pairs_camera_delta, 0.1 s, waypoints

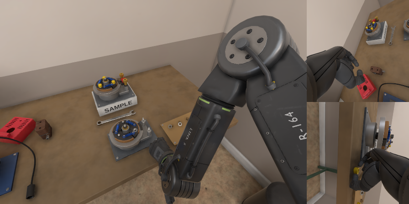R 40 174 525, 38 11 92, -84 -37 39, 13, tips 14 21 91, 14 58 91, 5 37 63, -8 34 56, -18 33 50. L -441 -7 363, 0 73 68, -28 66 -70, 4, tips 15 -27 91, 15 -51 91, 6 -36 63, -8 -34 55, -18 -33 50. Base. Camera 489, 0 -73 -68

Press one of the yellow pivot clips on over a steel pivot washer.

R: position x=+0 y=+0 z=+0 grip=-7 thumb thumb_x=+1 thumb_y=+5 thumb_z=+0 index index_x=+1 index_y=-5 index_z=+0 middle middle_x=+0 middle_y=+0 middle_z=-1 ring ring_x=+0 ring_y=+0 ring_z=+0 little little_x=+0 little_y=+0 little_z=+0 | L: position x=+0 y=-1 z=+0 grip=+1 thumb thumb_x=+0 thumb_y=+0 thumb_z=+0 index index_x=+0 index_y=+0 index_z=+0 middle middle_x=+0 middle_y=+0 middle_z=+0 ring ring_x=+0 ring_y=+0 ring_z=+0 little little_x=+0 little_y=+0 little_z=+0 | base forward=+0 left=+0 turn_left=+0.0
